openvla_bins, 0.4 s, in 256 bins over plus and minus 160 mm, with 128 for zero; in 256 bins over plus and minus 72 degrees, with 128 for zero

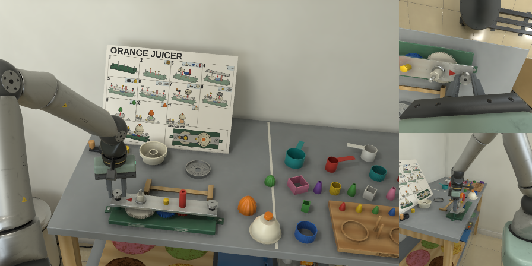R -238 172 1293, -5 80 59, -99 5 -16, 27. Base. Camera 990, 5 -81 -59

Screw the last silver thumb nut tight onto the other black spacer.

128 128 128 128 128 129 96 128 128 128
